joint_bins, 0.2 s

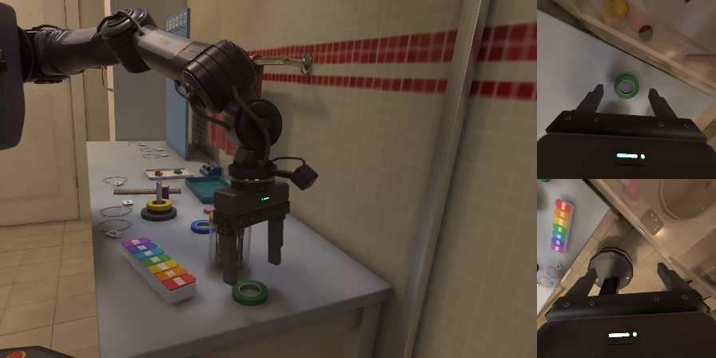R joints -18 144 38 116 -67 47 154, 418 -218 244, 0 0 -100, 0 -100 0, 110. L joints 100 -10 -129 35 -65 37 115, 661 17 53, 10 -5 -99, -46 -89 0, 81. Torso joints 591. Base. Camera 791 -436 316, -24 93 -26, 96 27 8

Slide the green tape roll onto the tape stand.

128 128 128 128 128 128 128 255 122 130 131 130 132 120 130 189 128 128 128 128
